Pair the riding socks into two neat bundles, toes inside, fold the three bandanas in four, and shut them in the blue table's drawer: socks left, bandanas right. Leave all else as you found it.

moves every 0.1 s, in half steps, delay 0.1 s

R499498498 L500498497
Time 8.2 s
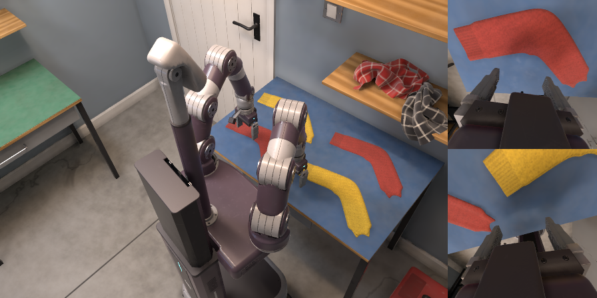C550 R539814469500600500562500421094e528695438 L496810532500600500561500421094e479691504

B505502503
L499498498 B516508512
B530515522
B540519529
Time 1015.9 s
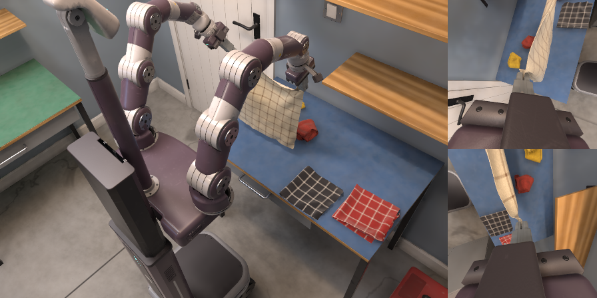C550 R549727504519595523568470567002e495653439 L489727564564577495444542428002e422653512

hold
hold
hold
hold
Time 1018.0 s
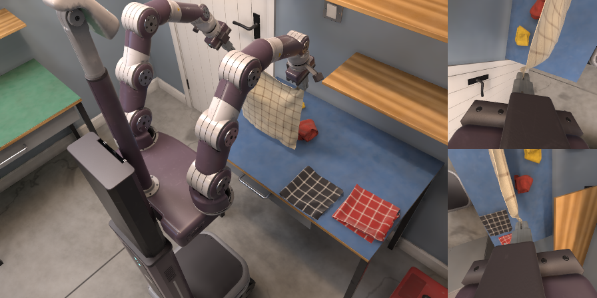C550 R549726504520595524567469567002e495652438 L486726567545586526441550437002e422648501

L499498499500500500500
hold
hold
hold
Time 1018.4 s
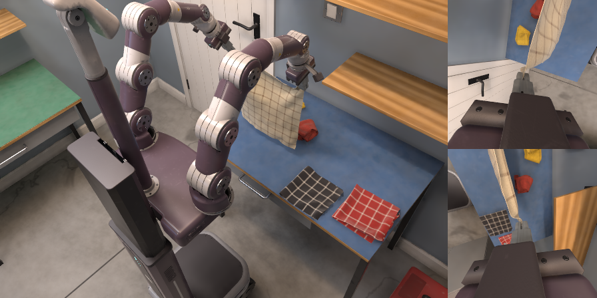C550 R549726504520595524567469567002e495652438 L486726567545586525441550437002e422648501

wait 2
R508502506 L508502506496500501500
R518508514497500503500 L516508515490502501500
R523518517496502504500 L519518518483504502500
R520524517496502504500 L518526517480504502500
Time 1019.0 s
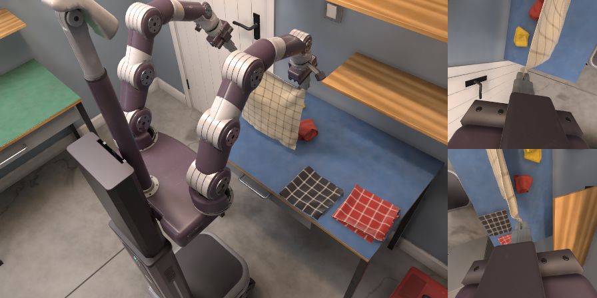C550 R552728506518596522568472567002e499656442 L489728570544588518439544434002e426651507

R508530506496500504500 L505530506481504503500
R493534493496500504500 L493534493484504506500
R481538479494500505500 L481538479488502508500
R475542472494500505500 L475542472490502509500
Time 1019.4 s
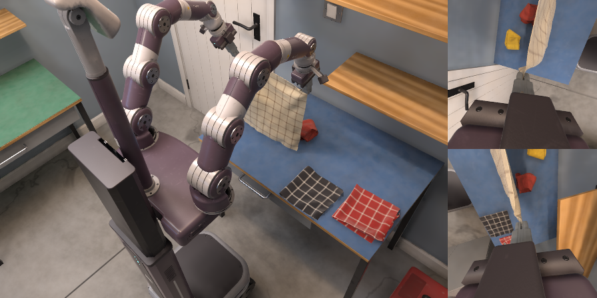C550 R552736506514597518570477568002e501659445 L488736570540591506436533430002e429656513

R472544472494500505500 L472544472491502508500
R472542472494500505500 L473542473493502507500
R472542472493500504500 L472540472494500505500
R472540472493498504500 L472538472494500505500
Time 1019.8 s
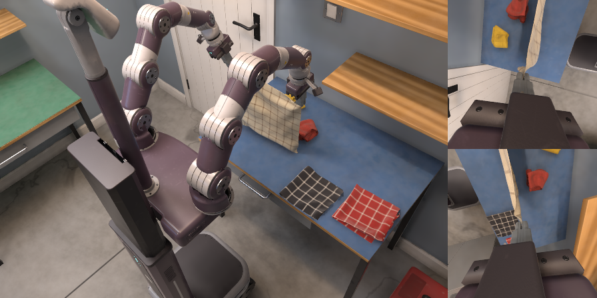C550 R546746500511598513570483569002e500659444 L483746564536593501434526429002e429657514

R470538470494498505500 L470538470493502504500
R470538470494500505500 L470538470493502504500
R470538470494500505500 L470538470494502505500
R469536471494500505500 L470538470494502505500
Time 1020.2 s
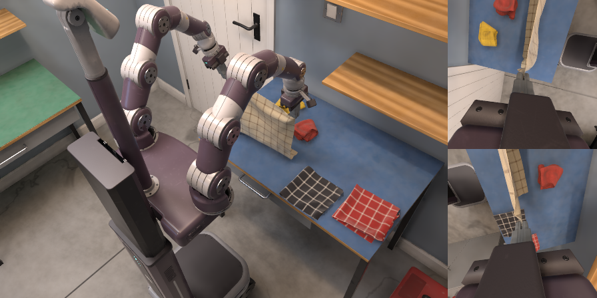C550 R540755494508599509570488570002e499659444 L477755558533594495433520429002e428657515

R469538471494500505500 L470538470493500504500
R472538472493500507500 L470538470493500504500
R472538472493500507500 L470538470494502505500
R472540472494500505500e508504512 L472538472494502505500e501506504
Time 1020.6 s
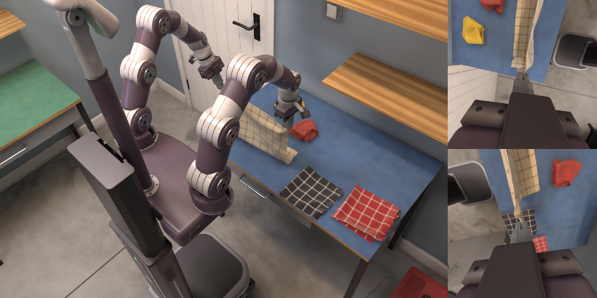C550 R534763488503600504571495570002e499660445 L470764552530595490432514429002e428659516

R472540472494500505500 L472540472494502505500e504514513
R472540472494500505500 L472540472493502504500e503516516
R472540472494500505500 L472540472493500504500e503516516
R472538472494500505500 L472538474494500505500e503516516
